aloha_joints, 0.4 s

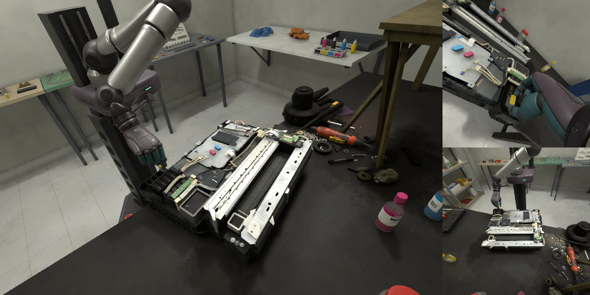R joints -30 67 -67 129 132 67 -112, 454 -134 129, 8 -1 -100, 99 -8 8, 13, tips 15 27 124, 15 66 125, 6 43 69, -10 41 61, -21 40 55. Torso joints 759. Base. Camera 954 -385 583, -53 57 -63, 79 61 -11
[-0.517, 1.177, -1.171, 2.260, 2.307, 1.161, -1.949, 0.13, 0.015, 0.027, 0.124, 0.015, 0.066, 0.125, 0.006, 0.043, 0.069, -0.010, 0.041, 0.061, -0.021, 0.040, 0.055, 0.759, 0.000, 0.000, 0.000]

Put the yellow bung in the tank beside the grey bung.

[-0.442, 1.214, -1.147, 2.232, 2.322, 1.203, -1.987, 0.00, 0.015, 0.030, 0.123, 0.016, 0.064, 0.124, 0.006, 0.043, 0.069, -0.010, 0.041, 0.062, -0.020, 0.040, 0.056, 0.759, 0.000, 0.000, 0.000]
